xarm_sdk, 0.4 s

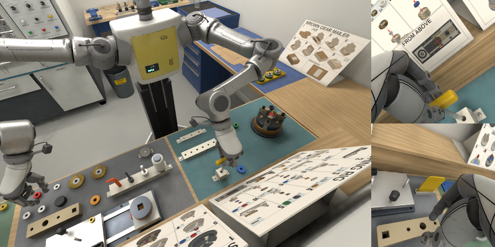R 474 -614 169, 0 1 -100, 71 -70 0, 10, tips 16 33 135, 17 71 136, 7 47 81, -11 43 71. L 676 9 156, -4 7 -100, -100 4 4, 9, tips 16 -33 134, 26 -58 136, 7 -59 136, -11 -46 60. Camera 897 -240 732, -60 27 -75, 47 88 -6
right.set_servo_cartesian([474.0, -614.4, 169.3, -179.8, -0.5, 45.2])
right.set_gripper_position(84)
right.move_thumb(15.6, 32.6, 134.5)
right.move_index(16.8, 71.2, 135.7)
right.move_middle(6.7, 46.9, 80.6)
right.move_ring(-10.9, 43.4, 71.1)
left.set_servo_cartesian([675.6, 9.4, 156.3, 177.5, 3.9, -92.7])
left.set_gripper_position(74)
left.move_thumb(15.7, -33.2, 134.1)
left.move_index(25.9, -58.2, 136.2)
left.move_middle(7.4, -58.7, 135.6)
left.move_ring(-10.7, -46.2, 60.3)

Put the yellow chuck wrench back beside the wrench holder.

right.set_servo_cartesian([474.0, -614.4, 169.2, -179.9, -0.5, 45.2])
right.set_gripper_position(87)
right.move_thumb(15.7, 32.6, 134.6)
right.move_index(16.6, 71.6, 135.7)
right.move_middle(6.6, 46.8, 80.5)
right.move_ring(-10.9, 43.4, 71.2)
left.set_servo_cartesian([673.1, 7.4, 152.9, 178.6, 3.9, -92.6])
left.set_gripper_position(0)
left.move_thumb(24.7, -85.1, 104.1)
left.move_index(17.5, -26.1, 117.2)
left.move_middle(4.3, -35.1, 121.0)
left.move_ring(-10.7, -45.8, 60.4)
